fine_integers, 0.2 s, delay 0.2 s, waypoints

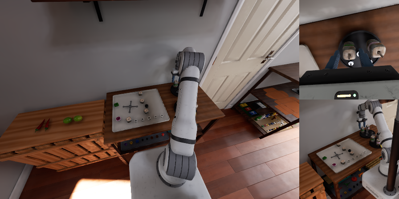R 677 -268 956, 0 0 -100, -7 -100 0, 51. Base. Camera 1 133 1527, 65 -14 -74, -22 -98 0
67748,-26769,95600,-31361,1089,68,5140,0,0,0

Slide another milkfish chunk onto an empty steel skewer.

67510,-22166,99706,-31360,1088,59,5140,122,1,0
